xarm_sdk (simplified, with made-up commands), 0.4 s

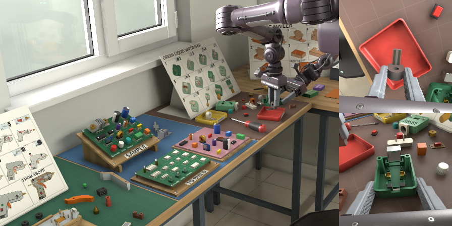R 450 -84 759, 21 87 -45, 97 -23 -1, 65. L 364 57 803, 0 -1 -100, 98 -20 0, 25. Base. Camera -827 1508 1478, 75 -56 -36, -62 -78 -6
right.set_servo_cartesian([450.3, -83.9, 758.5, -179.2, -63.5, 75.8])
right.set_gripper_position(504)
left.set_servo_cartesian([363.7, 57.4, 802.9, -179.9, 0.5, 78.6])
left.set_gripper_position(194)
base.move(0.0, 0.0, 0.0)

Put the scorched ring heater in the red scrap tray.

right.set_servo_cartesian([450.4, -84.0, 757.8, -179.1, -63.3, 75.6])
right.set_gripper_position(429)
left.set_servo_cartesian([364.5, 54.4, 776.6, -180.1, 0.6, 78.6])
left.set_gripper_position(0)
base.move(-0.1, 0.1, 0.0)
